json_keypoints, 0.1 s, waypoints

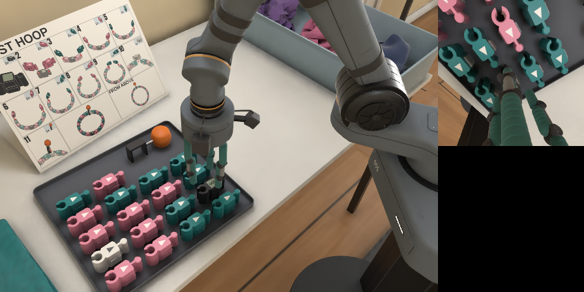R 480 -95 79, -1 -1 -100, 75 -66 0, 48. Base. Camera 493 463 766, -4 -68 -73, -100 3 3
{"arm": {"points": [481.0, -93.7, 199.3, 454.6, -72.3, 79.3, 505.5, -117.5, 79.4]}, "base": [0.0, 0.0, 0.000]}

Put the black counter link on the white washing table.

{"arm": {"points": [481.8, -94.7, 192.2, 456.1, -72.5, 72.1, 507.2, -117.5, 72.2]}, "base": [-0.1, -0.2, 0.000]}
